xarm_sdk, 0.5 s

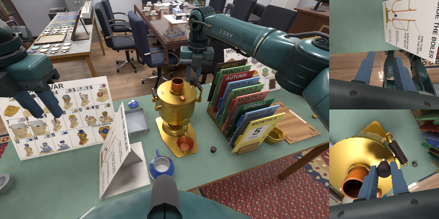R 615 -110 282, 1 0 -100, -9 -100 0, 22. L 340 258 378, 1 0 -100, 0 -100 0, 33. Base. Head 0 45. Camera 111 0 611, 71 0 -70, 0 -100 0
right.set_servo_cartesian([615.4, -110.4, 281.8, 179.9, -0.4, -5.1])
right.set_gripper_position(173)
left.set_servo_cartesian([340.2, 258.0, 378.2, 180.0, -0.4, -0.3])
left.set_gripper_position(259)
base.move(0.0, 0.0, 0.0)
head.move(0.0, 44.7)

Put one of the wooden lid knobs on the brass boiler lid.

right.set_servo_cartesian([615.3, -109.5, 270.0, 180.0, -0.3, -5.1])
right.set_gripper_position(0)
left.set_servo_cartesian([340.1, 257.9, 378.0, 179.9, -0.4, -0.3])
head.move(0.2, 44.7)
